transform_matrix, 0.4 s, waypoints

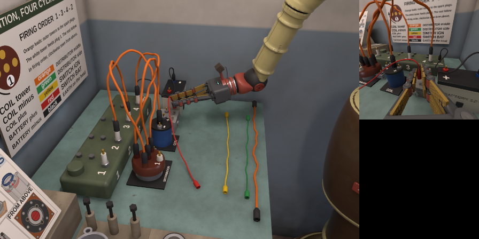R 373 -588 898, 84 -50 -23, -51 -86 2, 12. Base. Camera 969 184 1471, -51 -65 -55, -78 62 0
matrix: 0.207 -0.508 0.836 0.373 -0.102 -0.861 -0.498 -0.588 0.973 0.018 -0.230 0.898; gripper: 0.012
base: 0.000 0.000 0.000

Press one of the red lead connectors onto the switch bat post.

matrix: 0.049 -0.667 0.744 0.380 -0.015 -0.745 -0.667 -0.608 0.999 0.021 -0.047 0.901; gripper: 0.008
